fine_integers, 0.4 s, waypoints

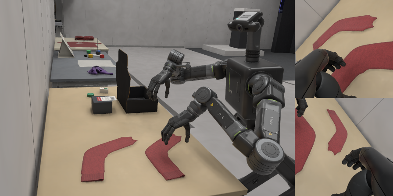R 451 -39 179, 2 2 -100, 76 64 3, 72, tips 15 4 124, 21 90 126, 4 92 125, -12 92 122, -28 95 107. L 403 254 87, -3 0 -100, -100 -1 3, 72, tips 15 -4 124, 21 -90 126, 4 -92 125, -12 -92 122, -28 -95 107. Base. Camera 596 1268 594, -6 -95 -31, -100 4 5
45119,-3895,17904,13196,28359,452,7197,1524,383,12444,2095,8970,12563,405,9190,12531,-1243,9190,12168,-2787,9547,10666,40326,25360,8669,22166,-21988,-293,7206,1527,-366,12447,2100,-8968,12563,402,-9175,12530,-1247,-9209,12160,-2789,-9546,10667,0,0,0

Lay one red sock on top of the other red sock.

49711,771,13846,13191,28353,473,4961,1520,1483,12441,2094,7804,12558,407,7882,12535,-1242,7878,12168,-2787,8447,10966,49954,29708,7200,22562,-21748,-123,5063,1523,-1452,12442,2099,-7802,12559,404,-7868,12534,-1246,-7897,12160,-2789,-8446,10967,-2,6,0
